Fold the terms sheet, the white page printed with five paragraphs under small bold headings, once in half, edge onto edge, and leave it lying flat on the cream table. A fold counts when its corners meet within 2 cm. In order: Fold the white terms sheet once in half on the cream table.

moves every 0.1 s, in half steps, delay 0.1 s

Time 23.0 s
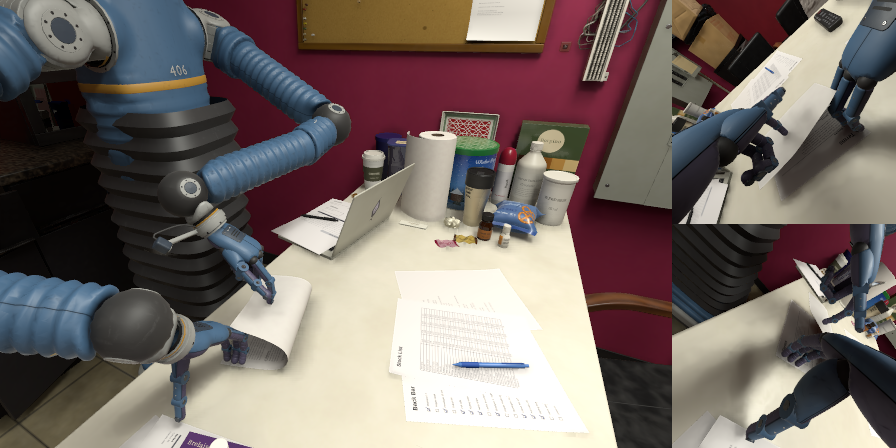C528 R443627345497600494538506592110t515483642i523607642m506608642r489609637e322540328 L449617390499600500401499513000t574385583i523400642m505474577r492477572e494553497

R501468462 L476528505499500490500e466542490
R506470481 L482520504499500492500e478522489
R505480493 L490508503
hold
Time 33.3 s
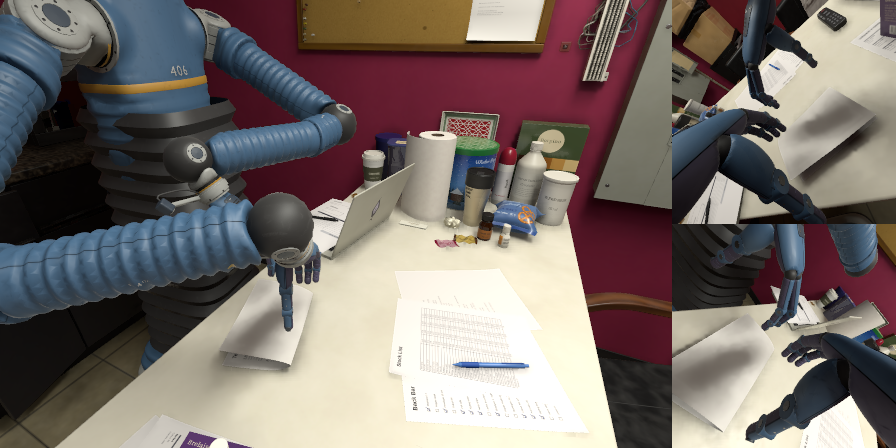C528 R479609377500600501511499599110t515482642i523607642m506608642r489609637e361565336 L448603400491600501401491514116t515527639i523390642m506389642r489389638e499552505

R489566556500496498500
R492562535
R498554514
R501550506
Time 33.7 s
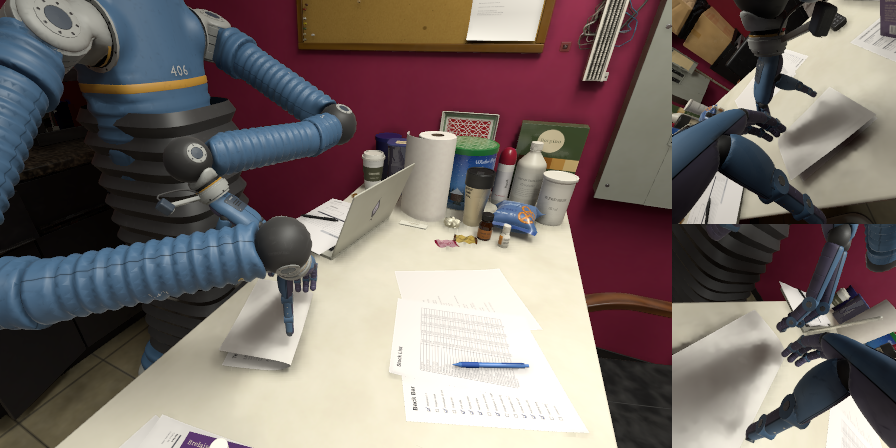C528 R478621384500600501509499600110t515482642i523607642m506608642r489609637e360570340 L448603400491600501401491514116t515527639i523390642m506389642r489389638e499552505

R502542502
R502536502
R502528502
R500520502
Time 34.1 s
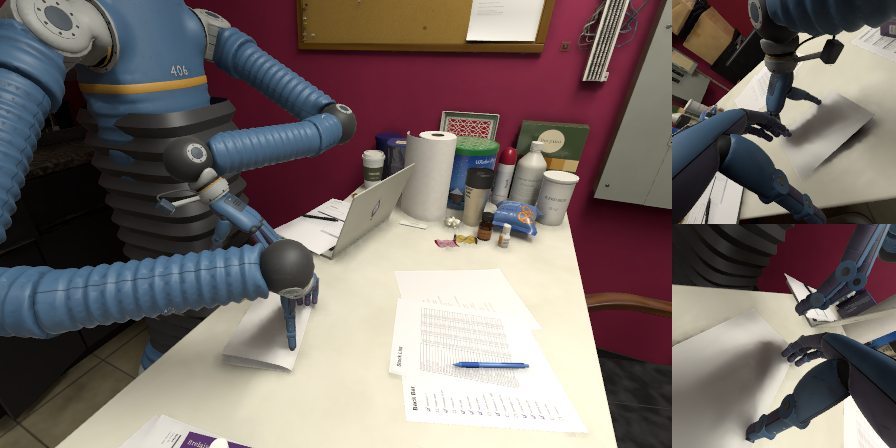C528 R479631384500600501509499600110t515482642i523607642m506608642r489609637e360573342 L448603400491600501401491514116t515527639i523390642m506389642r489389638e499552505

R500510502
hold
L500498500
R498510500
